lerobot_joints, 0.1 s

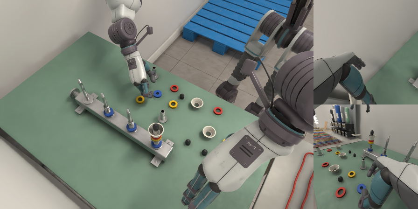R joints 84 64 -100 106 113 -30 -19, 549 -188 45, -33 33 -89, 71 71 0, 28, tips 24 24 133, 24 92 135, 9 54 92. L joints 66 43 -34 112 43 -95 39, 730 242 323, 0 0 -100, -100 0 0, 119, tips 21 13 152, 30 -130 154, 6 -130 154. Torso joints 523. Base. Camera 900 271 794, -35 -43 -83, -77 64 -2
{"right_j1.pos": 84.3, "right_j2.pos": 63.5, "right_j3.pos": -100.2, "right_j4.pos": 105.9, "right_j5.pos": 113.1, "right_j6.pos": -30.0, "right_j7.pos": -18.7, "right_grip.pos": 24, "right_thumb_x.pos": 24.1, "right_thumb_y.pos": 24.3, "right_thumb_z.pos": 133.4, "right_index_x.pos": 24.5, "right_index_y.pos": 91.9, "right_index_z.pos": 135.3, "right_middle_x.pos": 8.6, "right_middle_y.pos": 54.2, "right_middle_z.pos": 92.3, "left_j1.pos": 66.1, "left_j2.pos": 43.1, "left_j3.pos": -33.8, "left_j4.pos": 111.7, "left_j5.pos": 42.6, "left_j6.pos": -94.9, "left_j7.pos": 39.2, "left_grip.pos": 100, "left_thumb_x.pos": 21.3, "left_thumb_y.pos": 13.5, "left_thumb_z.pos": 151.9, "left_index_x.pos": 30.0, "left_index_y.pos": -129.6, "left_index_z.pos": 153.6, "left_middle_x.pos": 5.8, "left_middle_y.pos": -130.1, "left_middle_z.pos": 154.5, "t1.pos": 522.6, "forward.pos": 0.0, "left.pos": 0.0, "turn_left.pos": 0.0}

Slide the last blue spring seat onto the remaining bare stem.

{"right_j1.pos": 83.5, "right_j2.pos": 62.9, "right_j3.pos": -101.0, "right_j4.pos": 106.6, "right_j5.pos": 111.2, "right_j6.pos": -28.3, "right_j7.pos": -17.2, "right_grip.pos": 24, "right_thumb_x.pos": 24.1, "right_thumb_y.pos": 24.8, "right_thumb_z.pos": 133.4, "right_index_x.pos": 24.4, "right_index_y.pos": 90.9, "right_index_z.pos": 135.2, "right_middle_x.pos": 8.6, "right_middle_y.pos": 54.2, "right_middle_z.pos": 92.5, "left_j1.pos": 66.1, "left_j2.pos": 43.1, "left_j3.pos": -33.8, "left_j4.pos": 111.7, "left_j5.pos": 42.6, "left_j6.pos": -94.9, "left_j7.pos": 39.2, "left_grip.pos": 100, "left_thumb_x.pos": 21.3, "left_thumb_y.pos": 13.5, "left_thumb_z.pos": 151.9, "left_index_x.pos": 30.0, "left_index_y.pos": -129.5, "left_index_z.pos": 153.6, "left_middle_x.pos": 5.8, "left_middle_y.pos": -130.1, "left_middle_z.pos": 154.5, "t1.pos": 522.5, "forward.pos": -0.1, "left.pos": -0.1, "turn_left.pos": 0.0}
